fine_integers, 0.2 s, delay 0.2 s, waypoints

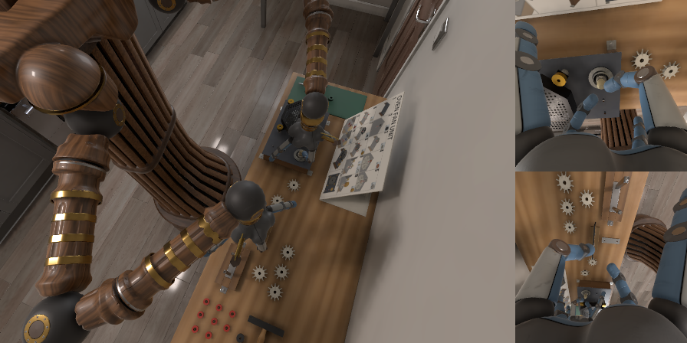R 494 -381 1136, 0 0 -100, -67 75 0, 40, tips 0 -30 179, 144 0 159, 0 30 179, -146 0 157. L 611 0 991, 0 0 -100, 50 -86 0, 23, tips 0 21 162, 132 0 169, 0 -21 162, -129 0 170. Base. Camera 564 -538 1938, -10 39 -91, 98 22 -2
49416,-38094,113611,-11196,29352,47,4030,0,-2994,17883,14419,1,15927,30,2996,17903,-14639,3,15701,61083,-17,99114,-30329,-8165,-33,2260,0,2087,16203,13186,-1,16871,24,-2133,16219,-12883,0,17019,0,0,0

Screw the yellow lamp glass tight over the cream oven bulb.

49452,-38085,113595,-11166,29349,-35,4024,0,-3001,17882,14575,1,15779,27,2905,17808,-14647,3,15692,61049,-32,104825,-30315,-8149,89,2274,0,2173,16292,14481,-1,15836,26,-2027,16151,-14522,0,15864,-1,3,0
